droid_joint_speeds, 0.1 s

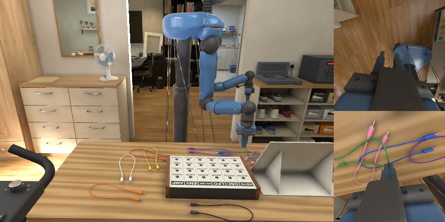R joints 41 -4 112 2 -108 43, 327 -420 864, 1 3 -100, -99 -11 -1, 2. L joints 6 -7 123 -8 -112 -16, 389 277 915, 7 13 -99, -11 -98 -14, 28. Torso joints 727. Base. Camera 189 -1581 1469, -24 90 -35, 96 26 1

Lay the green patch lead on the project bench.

[0.07, -0.05, -0.27, 0.03, 0.28, -0.07, 1.00, 0.00, 0.00, 0.00, 0.00, 0.00, 0.00, 0.71, 0.000, 0.000, 0.000, 0.00]
